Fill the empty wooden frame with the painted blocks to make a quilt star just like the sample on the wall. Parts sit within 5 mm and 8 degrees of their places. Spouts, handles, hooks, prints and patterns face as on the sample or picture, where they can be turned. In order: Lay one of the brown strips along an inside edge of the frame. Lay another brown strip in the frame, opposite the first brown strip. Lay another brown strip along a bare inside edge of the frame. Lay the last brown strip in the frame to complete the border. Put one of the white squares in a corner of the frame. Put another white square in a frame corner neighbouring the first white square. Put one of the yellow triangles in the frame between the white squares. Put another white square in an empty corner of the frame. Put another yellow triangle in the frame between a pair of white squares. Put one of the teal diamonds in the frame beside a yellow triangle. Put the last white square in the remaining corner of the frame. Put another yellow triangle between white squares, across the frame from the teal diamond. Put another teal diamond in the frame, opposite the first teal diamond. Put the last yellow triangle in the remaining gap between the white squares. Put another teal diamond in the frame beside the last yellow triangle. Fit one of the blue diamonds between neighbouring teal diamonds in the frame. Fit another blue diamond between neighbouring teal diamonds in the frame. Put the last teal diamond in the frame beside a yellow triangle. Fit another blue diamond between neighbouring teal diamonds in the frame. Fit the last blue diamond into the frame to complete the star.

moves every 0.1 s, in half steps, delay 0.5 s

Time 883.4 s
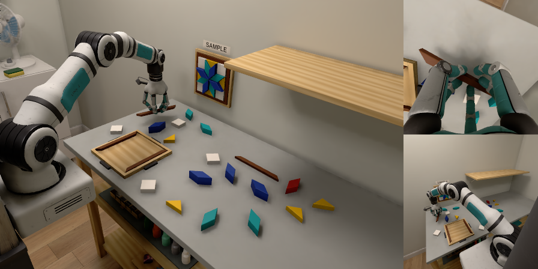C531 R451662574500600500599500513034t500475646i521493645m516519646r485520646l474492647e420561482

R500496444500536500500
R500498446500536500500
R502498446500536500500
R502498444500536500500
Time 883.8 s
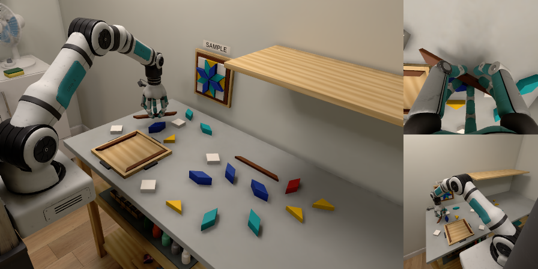C531 R451662562500600500599500486034t500475646i521493645m516519646r484520646l474492647e419552476

R502496444500536500500
R500496446500536500500
R500498446498536502500
R502498444498536502500
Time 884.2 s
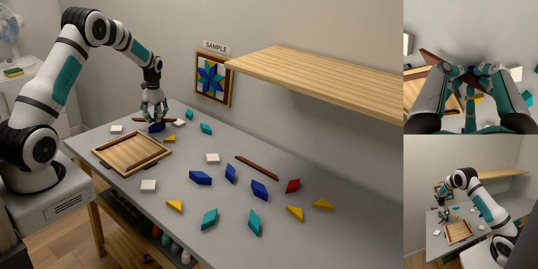C531 R452662551500600500592500460034t500475646i521493645m516519646r485520646l474492647e419544469

R502500444500536500500
R500500446500536498500
R500508450500532500500
R502514456500528500500
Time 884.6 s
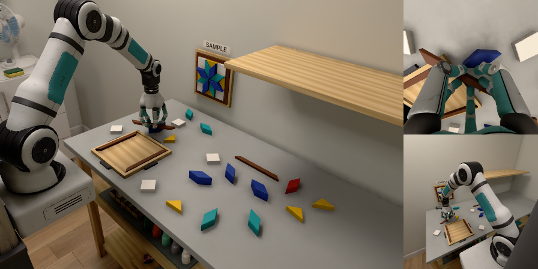C531 R452662539500600500578500437034t500475646i521493645m516519646r485520646l474492647e418538463

R501518472500518500500
R499516488
R500510496
hold
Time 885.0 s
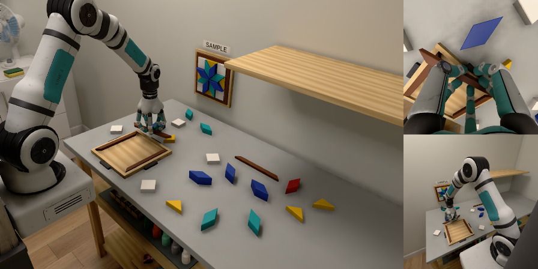C531 R452662528500600500558500419034t500475646i521493645m516519646r485520646l474492647e418534457

hold
hold
hold
hold
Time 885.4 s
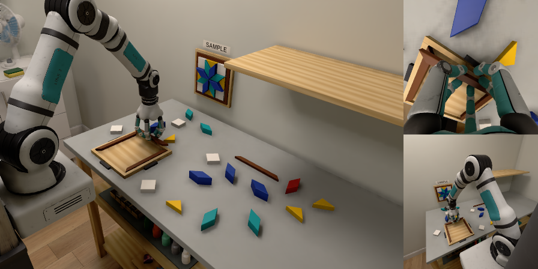C531 R452666524500600500549500413034t500475646i521493645m516519646r485520646l474492647e418534457

R500500496500504500500
R500502494500508500500
R500502494
R500502494
R500506496504500496500
R498510496510500492500
R498508496512500492500
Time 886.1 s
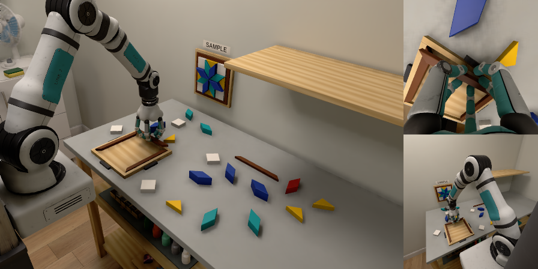C531 R452666523500600500548500412034t500475646i521493645m516519646r485520646l474492647e418534457

R498506494510500492500
R498502496506500494500
hold
hold
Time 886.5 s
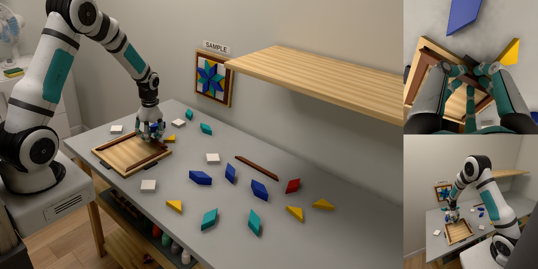C531 R452668523502600502546501411034t500475646i521493645m516519646r485520646l474492647e418533456

hold
Rt500501499i501500500m497500499r502498499l503500498
Rt500497500i504498501m500503500r500501500l500499499
Rt500493501i508497502m502507501r497505501l496498500
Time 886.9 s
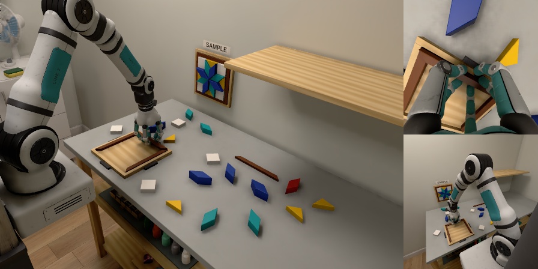C531 R452669523507599507546503411034t500475646i521493645m516519646r484520646l474492647e417532455

Rt500492501i509497502m503508501r496506501l495498501
Rt500493501m503508501r497506500l495498501
Rt500497500m502504500r498503500
Rm501501500
hold
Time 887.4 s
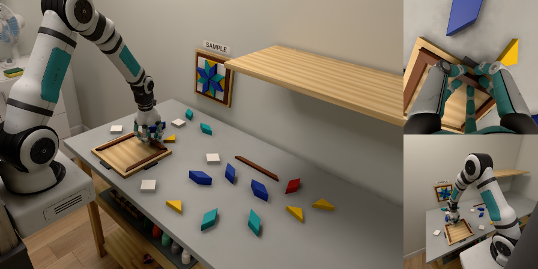C531 R452669523507599507546503411038t500473646i525492646m517520646r483522646l473492646e417532455

R502498500
R506498504
R508498506
R506498504
